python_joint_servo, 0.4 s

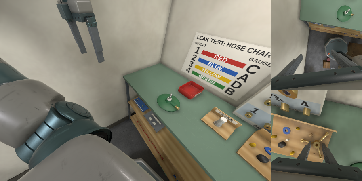R joints 90 76 -86 112 -88 94 -129, 498 -478 42, 0 0 -100, -26 -97 0, 48. L joints 27 125 4 123 136 -98 29, 289 448 327, 0 0 -100, 0 -100 0, 128. Torso joints 581. Base. Camera 115 52 489, 55 46 -70, 64 -77 0
right.servo_j([1.579, 1.329, -1.508, 1.950, -1.542, 1.636, -2.257])
right.gripper.move(0.048)
left.servo_j([0.465, 2.189, 0.078, 2.139, 2.369, -1.716, 0.503])
left.gripper.move(0.128)
torso.move(0.581)
base.move(0.000, 0.000, 0.000)

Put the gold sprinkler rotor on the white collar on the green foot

right.servo_j([1.578, 1.331, -1.509, 1.951, -1.542, 1.634, -2.258])
right.gripper.move(0.008)
